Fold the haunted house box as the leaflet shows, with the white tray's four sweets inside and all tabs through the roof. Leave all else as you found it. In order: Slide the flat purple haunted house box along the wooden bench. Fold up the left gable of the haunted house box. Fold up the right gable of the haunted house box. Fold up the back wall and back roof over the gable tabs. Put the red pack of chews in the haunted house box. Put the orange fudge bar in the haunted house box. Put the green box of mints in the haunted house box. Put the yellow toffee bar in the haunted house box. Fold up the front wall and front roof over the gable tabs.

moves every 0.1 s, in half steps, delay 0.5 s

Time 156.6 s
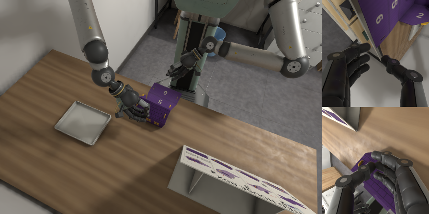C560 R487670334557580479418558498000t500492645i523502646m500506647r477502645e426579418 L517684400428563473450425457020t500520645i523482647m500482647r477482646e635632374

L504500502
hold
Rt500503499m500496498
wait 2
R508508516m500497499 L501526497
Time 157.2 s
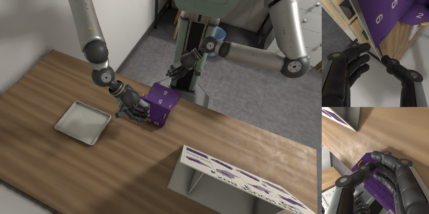C560 R487670334557580479418558498000t500492645i523502646m500506647r477502645e427579418 L517684400427563473450425457020t500520645i523482647m500482647r477482646e635632374

R515518529 L501552490
R511522527t500502499 L497556485
R506520516 L494548480
R503518508 L489528473
R502514503 L486508468
L485498467
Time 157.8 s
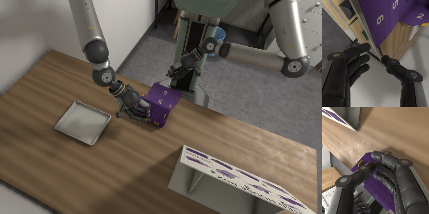C560 R488671335557580479418558498000t500492645i523502646m500506647r477502645e426579418 L517686399428563473450425457020t500520645i523482647m500482647r477482646e635632374

L487492470
R502500503r500501501 L491478482501500497500
L494462492503500493500e488462472
L494450494507504488500e469432451
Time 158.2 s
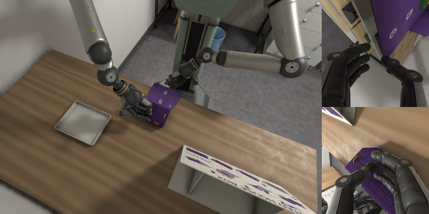C560 R489676339557580479419558498000t500492645i523502646m500506647r477502645e425582420 L516696395427563473450424457020t500520645i523482647m500482647r477482646e634633375

Rt500503499 L492446488509504482500e446406435
L493450483510504479500e433406444
L493458483509504477500e435424457
L498474487506502484500i500501499
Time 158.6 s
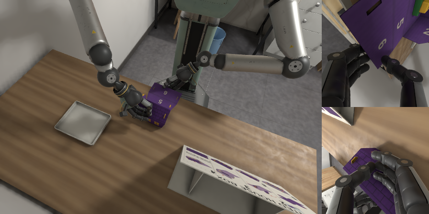C560 R489677339557579479419558498000t500492645i523502646m500506647r477501645e425582419 L513695388428564473450425457020t500520645i523482647m500482647r477482646e633630371

L501488494
L503498501501500497500
Li500502499
Rt500502499
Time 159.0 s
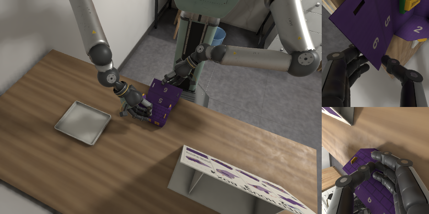C560 R489677339557579479419558498000t500492645i523502646m500506647r477500645e425582419 L511684386434572479441433454021t500520645i523481647m500482647r477482647e624613360

L498496501502500499500
L493482490506504491500i500502499
L489464476509506482500
L484454465510504479500
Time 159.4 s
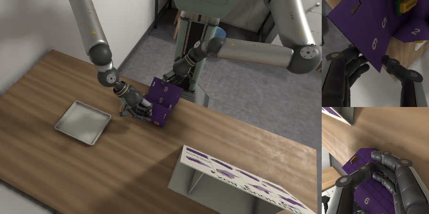C560 R489677339557579479419558498000t500492645i523502646m500506647r477500645e425582419 L510681384439577482436439453021t500520645i523480647m500482647r477482646e618607358

L478454457509504482500i500502500
L477458451505504489500
Rt500503499 L474464447i500503500
L476474446499500498500
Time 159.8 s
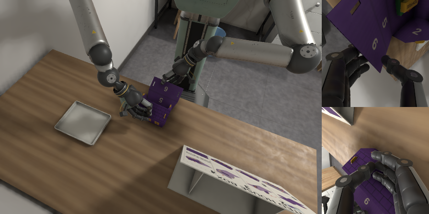C560 R489677339557580479419558498000t500492645i523502646m500506647r477500645e425582420 L510679384441579484434442452021t500520645i523481646m500482647r477482647e616605357

L475484449
L477492455
Rt500502499 L480498463
L484502470
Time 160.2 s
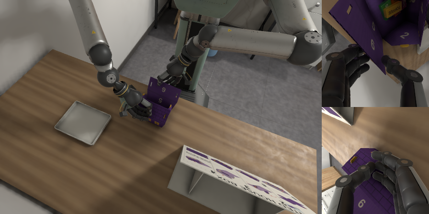C560 R489677339557579479419558498000t500492645i523502646m500506647r477500645e425582419 L505670375451587491426453451021t500520645i523481647m500482647r477482647e608593354

L488506475t500498500i500507498
L489508481i500510497
L492510484i500511497
L493510486
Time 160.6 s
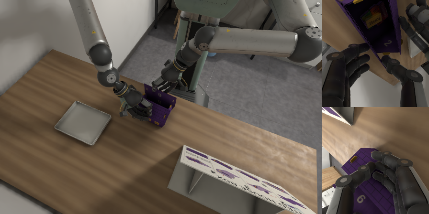C560 R489677339557579479419558498000t500492645i523502646m500506647r477500645e425582420 L500667364452587492426454451021t500521645i523480647m500482647r477482647e605590354

L497508488i500507498
L503498501
L509486513i500505499
L512478521t500501500
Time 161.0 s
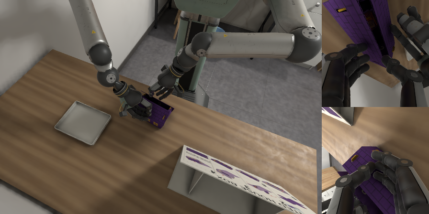C560 R489677339557579479419558498000t500492645i523502646m500506647r477501645e425582420 L497668358452587492426454451021t500520645i523478647m500482647r477482647e603591354

Rt500503499 L513476523i500497501
L510484518i500495502
hold
Li500497501
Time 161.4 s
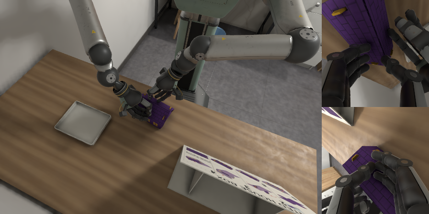C560 R489677339557579479419558498000t500492645i523502646m500506647r477502645e425582420 L496669356452587491426454451020t500520645i523484646m500482647r477482647e602591354

Rt500502499
R501494502m500497499r500502501 L504494502t500501500i500498500m500499500r500499500
R499470506t500488504i500514505m500511503r500516505 L508470502t500504500i500495500m500495500r500495500e506476498
R493442512t500458507i500538508m500542506r500539508 L515442497t500508500i500492500m500492500r500492500
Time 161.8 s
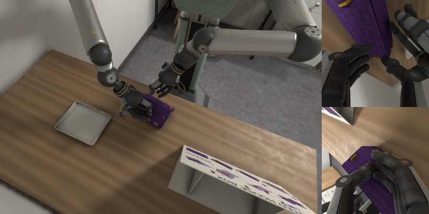C560 R489677339557579479419558498000t500492645i523502646m500506647r477501645e425582420 L498665360451587491426454451021t500520645i523485646m500482647r477482647e604589354

R477432530t500442503i500558503m500563500r500558503 L539436490t500510500i500489500m500490500r500489500
R459442554t500443496i500556497r500555497 L567444484t500512500i500488500m500489500r500488500
R449446563i500538493m500533493r500538493 L580446483t500512500i500488500m500488500r500488500
R449450563i500520494r500520494e468470567 L583448480t500512500i500488500m500488500r500488500
